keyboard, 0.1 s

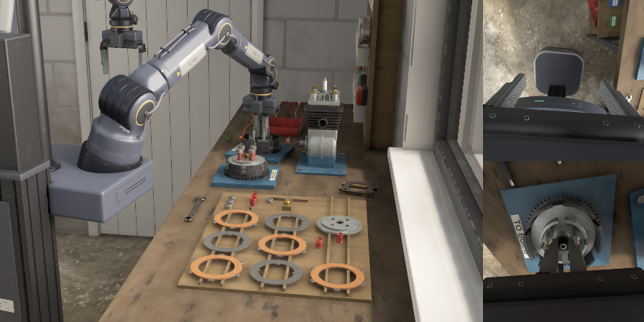R 65 597 2103, 1 100 1, 91 0 -42, 14. L -349 377 1995, 0 100 0, 94 0 -33, 110. Base. Camera 668, 0 31 95, 100 0 0

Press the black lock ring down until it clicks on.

R> f1
